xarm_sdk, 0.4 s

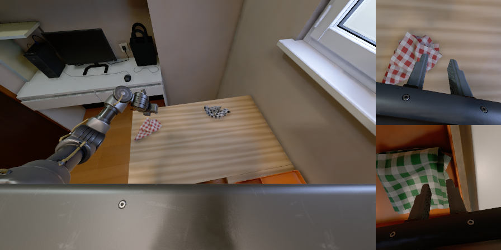R 10 -599 68, 9 -1 -100, -99 -14 -9, 26. L 624 231 194, 40 -2 -91, -6 -100 -1, 33. Base. Head 0 58. Camera 119 1 844, 53 0 -85, 0 -100 0
right.set_servo_cartesian([10.3, -599.2, 68.1, -175.0, -1.4, -81.9])
right.set_gripper_position(199)
left.set_servo_cartesian([623.6, 230.8, 194.1, -179.7, -23.8, -3.7])
left.set_gripper_position(256)
base.move(0.0, 0.0, 0.0)
head.move(0.0, 58.1)

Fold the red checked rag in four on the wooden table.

right.set_servo_cartesian([15.3, -598.5, 70.3, -175.7, -1.8, -80.4])
left.set_servo_cartesian([622.1, 233.0, 193.0, -179.1, -23.3, -4.9])
